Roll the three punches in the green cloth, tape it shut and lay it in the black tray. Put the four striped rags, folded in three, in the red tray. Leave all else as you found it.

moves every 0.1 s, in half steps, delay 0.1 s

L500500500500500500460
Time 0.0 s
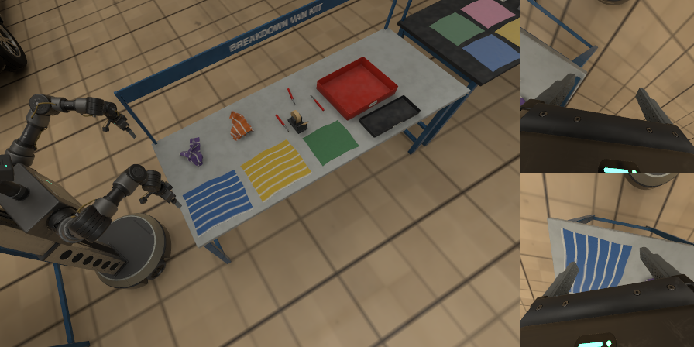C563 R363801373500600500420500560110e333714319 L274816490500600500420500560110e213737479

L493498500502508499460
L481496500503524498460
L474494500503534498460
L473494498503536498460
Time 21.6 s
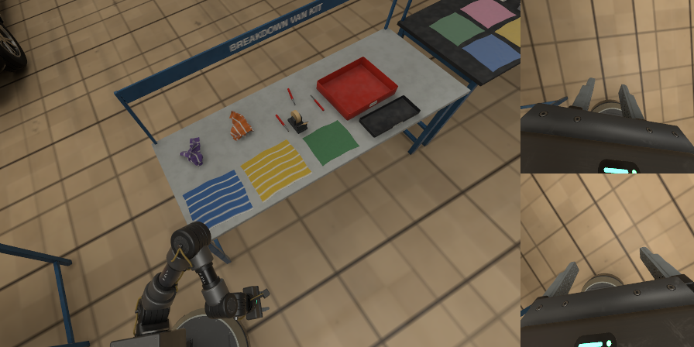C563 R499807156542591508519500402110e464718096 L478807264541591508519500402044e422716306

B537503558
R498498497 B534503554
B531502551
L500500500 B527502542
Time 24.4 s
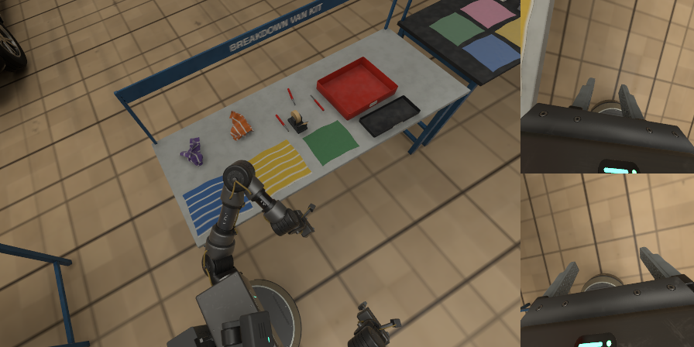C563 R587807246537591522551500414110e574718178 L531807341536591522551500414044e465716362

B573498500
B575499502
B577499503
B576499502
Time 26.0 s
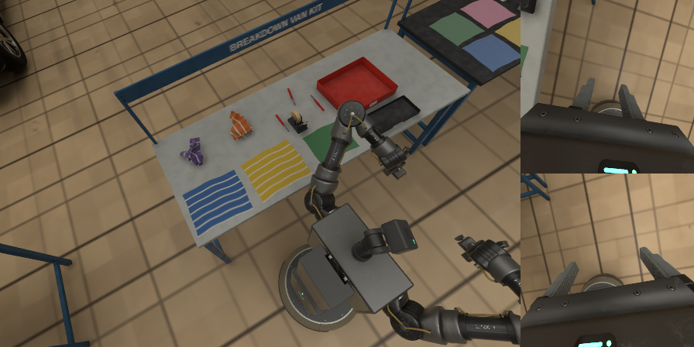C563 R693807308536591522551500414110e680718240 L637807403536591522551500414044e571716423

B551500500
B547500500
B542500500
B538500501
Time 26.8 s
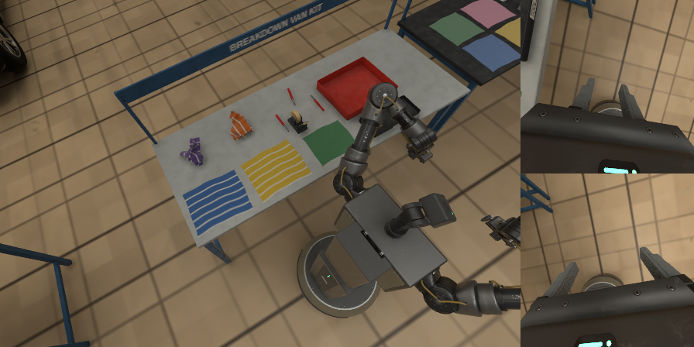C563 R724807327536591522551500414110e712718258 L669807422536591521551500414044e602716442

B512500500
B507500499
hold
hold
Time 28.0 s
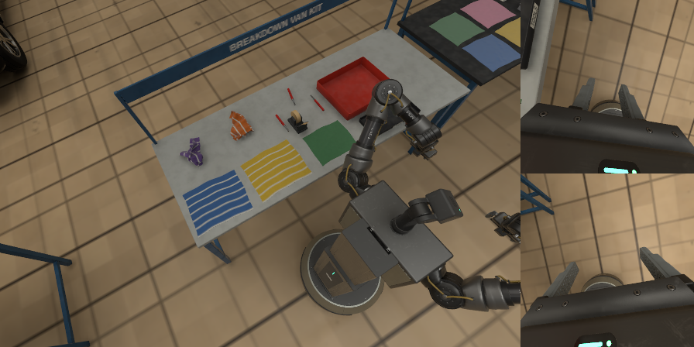C563 R729807331536590522552500415110e718718263 L673807425536591522552500414044e606716445

L499502503 B513500532
R499500503 B516501538
B519501545
L499500503 B521501550
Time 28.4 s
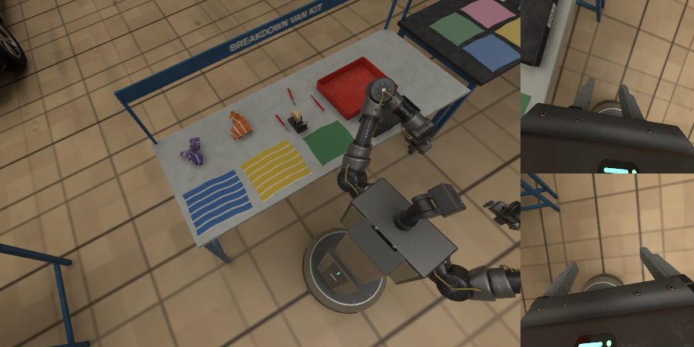C563 R732807346534591525559500419110e726718276 L667807434534591525559500419044e599716449

B524501555
R499500503 B526502561
B529502567
B530502569
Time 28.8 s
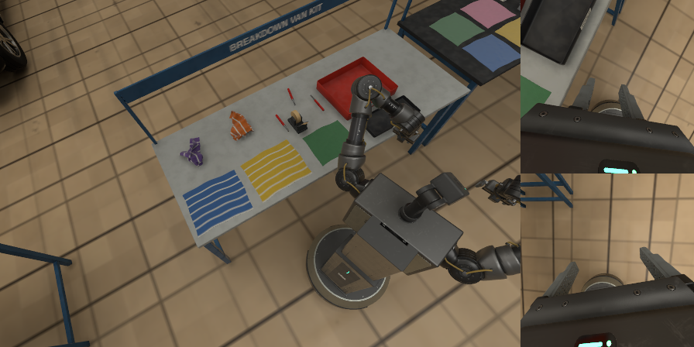C563 R733807373530591530571500430110e739718304 L655807450529591530571500430044e586716453

L498500501 B532502573
B533503578
L497500499 B535503581
B536503581
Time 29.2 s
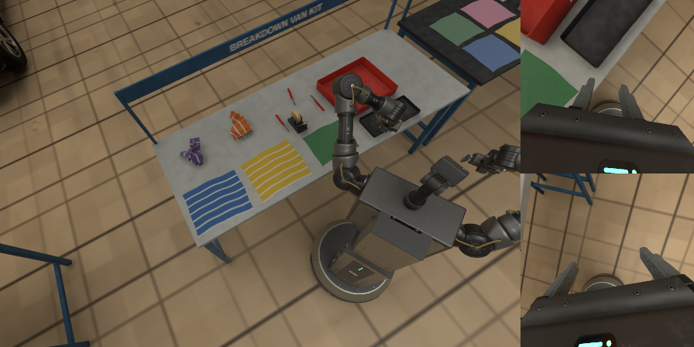C563 R728807410522591536585500447110e748718343 L635807468522591536585500447044e566716456

B536503583
B537503586
B538503587
R497500502 B537503585
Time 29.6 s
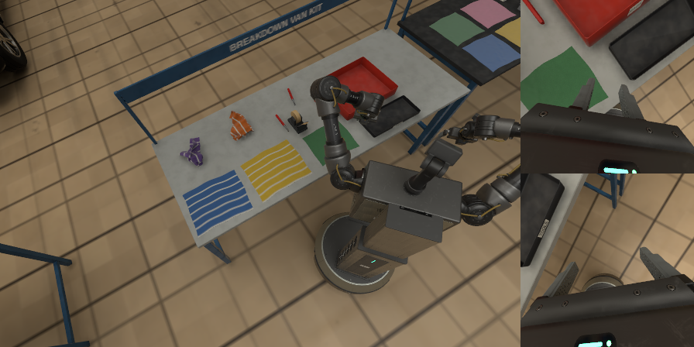C563 R713807449513591540595500470110e749718390 L608807482512591540595500470044e544716454

L498500501 B537503585
R499498498 B537503585
B536503582
B534503580
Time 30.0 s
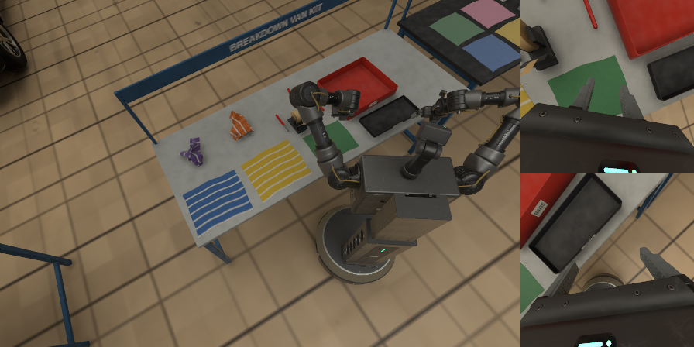C563 R687807485502591542600500495110e737718436 L577807490502591542600500494044e523716446

B534503577
B532503573
B530503568
B528503565
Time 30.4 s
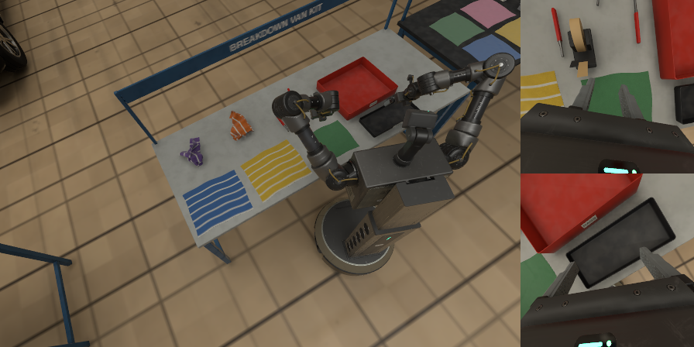C563 R657807510492591542598500518110e717718474 L549807490492591541598500518044e506716435

B526502559
B524502553
R502500499 B521502548
L503498501 B519502544
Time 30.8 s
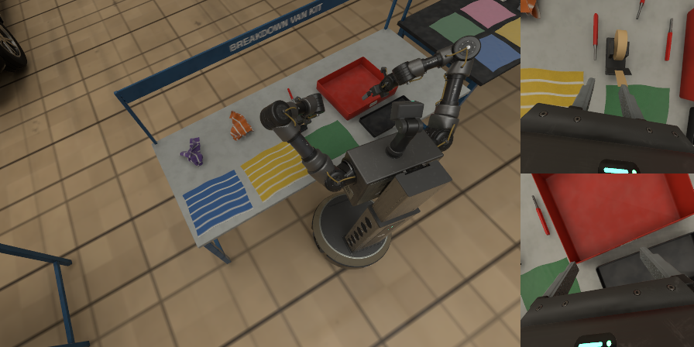C563 R629807524485591540594500535110e695718500 L527807485485591539594500535044e495716423

B516501536
R503498498 B513501530
B510501524
B507501518
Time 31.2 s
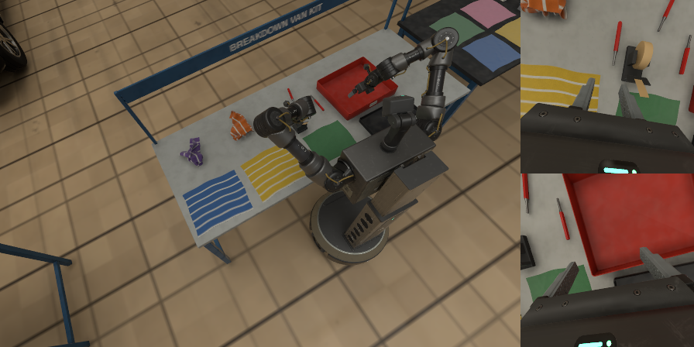C563 R611807531481591538589500546110e679718514 L514807481481591537589500546044e489716416

L503500501 B504501511
R502500499 L503500501
hold
hold
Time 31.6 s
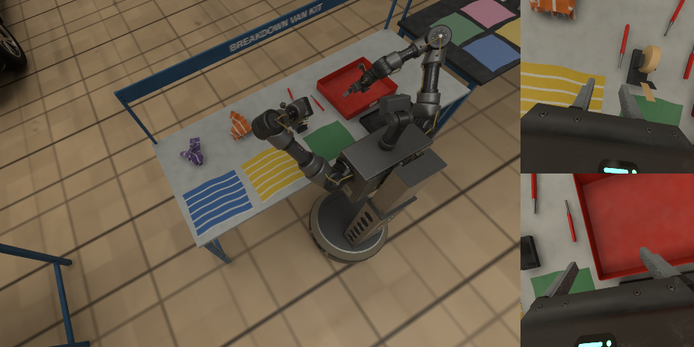C563 R606807533480591537587500548110e675718518 L510807480480591537588500548044e488716414

hold
hold
hold
hold
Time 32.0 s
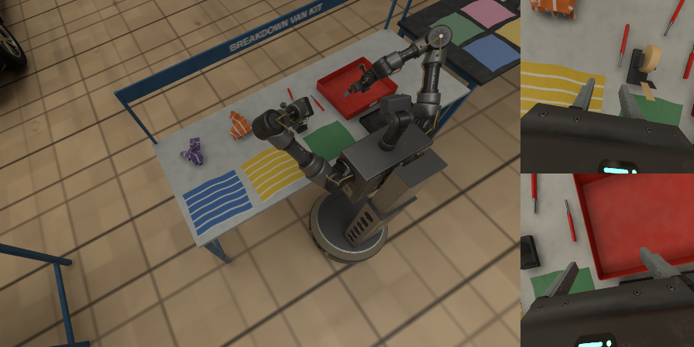C563 R606807532479591537587500549110e675718518 L510807479479591537587500548044e488716414

hold
R486500504497500499460 L496500517497500499492 B500500500
R468502509493500497460 L491502537496500498500
R450506515490500495460 L485504557492500495500
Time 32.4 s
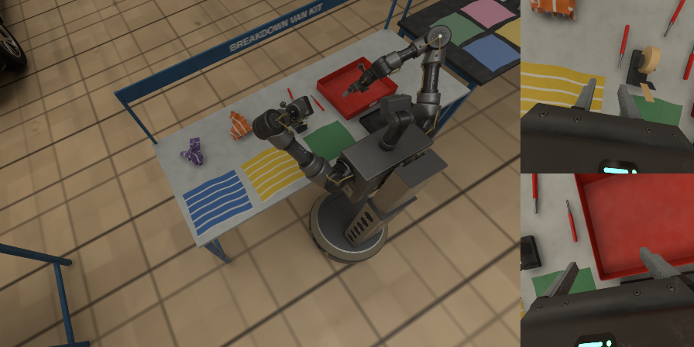C563 R605807533480591536587500549105e674718518 L510807481480591536587501549036e488716414

R441508519488500493460 L481506570490500495500
R436510520487500491460 L481506574488500493500
R438512518487502494467 L483508573491500494500e520516554
R441514516487502494500 L482510569491500494500
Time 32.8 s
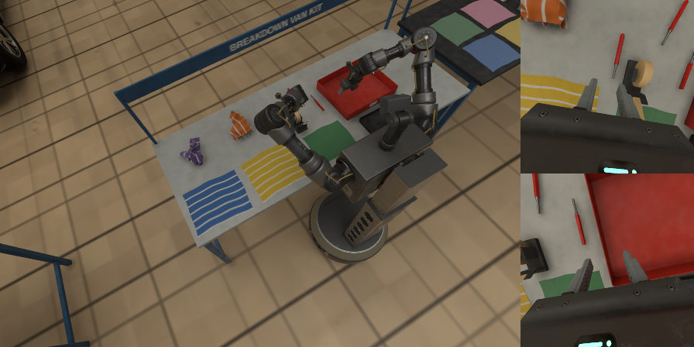C563 R592809537485595528588500548047e662720520 L506808496484594529587500549036e490720423

R446518516487500494500 L482510564490500495500
R449520516487500494500 L484512560490500495500
R451520517487502494500 L485514557490500495500
R455522515488502493500 L485516555491498494500e520540554
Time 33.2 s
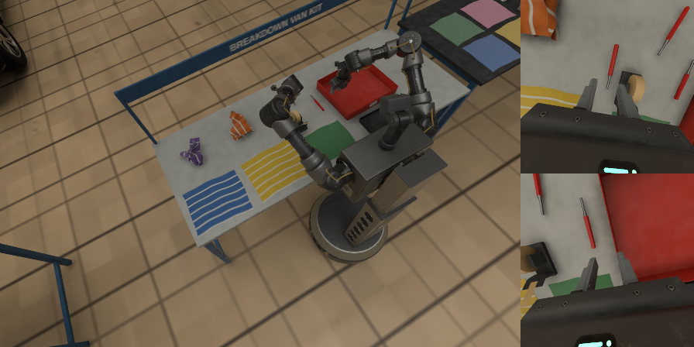C563 R581813540490598518588501548036e649724521 L502811509488597521587500549036e495724435

R459524514488500493500 L486518549491498494500e521542551
R459526514488500493500 L486522545492500495500e525540550
R464530514490500495500 L485528543493500497500e527540549
R468538513490500495500 L488542541493500497500e524554551
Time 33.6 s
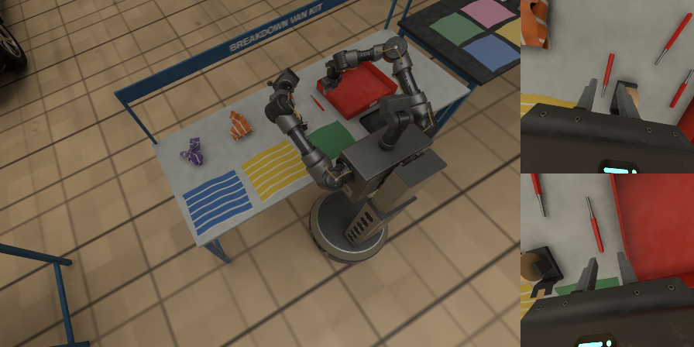C563 R572818543495599509588500547036e636730521 L499815519492599514587500549036e500732446

R471546514492500495500 L488554536493500497500
R471552514492500495500 L488564534493500497500
R474556512493500497500 L486566530494500499500
R482548509493500497500 L492556524496500498500e520562535
